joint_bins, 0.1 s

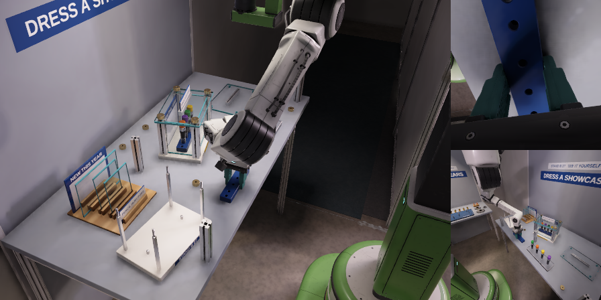R joints -86 66 141 117 -40 -64 34, 503 67 16, 0 -1 -100, 100 2 0, 40. Torso joints 569. Base. Camera 134 971 906, 32 -72 -61, -91 -42 1

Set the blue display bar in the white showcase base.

127 133 125 136 124 125 127 3 128 128 128 128
